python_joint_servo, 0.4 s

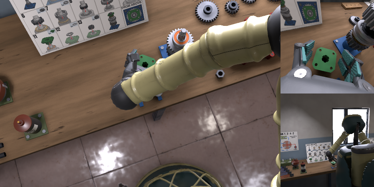R joints 129 7 45 120 -101 -76 -35, 676 -33 800, 54 -46 -70, -64 -77 1, 84. Torso joints 456. Base. Camera 377 84 1822, 19 -6 -98, -32 -95 0
arm.servo_j([2.243, 0.120, 0.790, 2.092, -1.763, -1.331, -0.603])
arm.gripper.move(0.084)
torso.move(0.456)
base.move(0.000, 0.000, 0.000)

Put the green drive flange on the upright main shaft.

arm.servo_j([2.237, 0.117, 0.784, 2.094, -1.772, -1.324, -0.595])
